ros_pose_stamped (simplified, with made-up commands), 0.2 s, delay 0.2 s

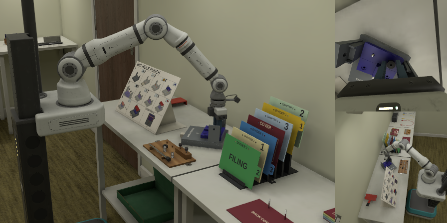R 641 -269 70, 0 0 -100, -20 -98 0, 28. Base. Camera -389 -1879 850, 41 85 -34, 90 -43 0
pose: {position: {x: 0.6410, y: -0.2687, z: 0.0700}, orientation: {x: 0.995, y: -0.102, z: 0.002, w: 0.000}}
gripper: {position: 0.0278}
base: {forward: 0.0000, left: 0.0000, turn_left: 0.000}

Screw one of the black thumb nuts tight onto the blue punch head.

pose: {position: {x: 0.6414, y: -0.2687, z: 0.0703}, orientation: {x: 0.962, y: 0.274, z: 0.001, w: 0.000}}
base: {forward: 0.0002, left: 0.0000, turn_left: 0.000}
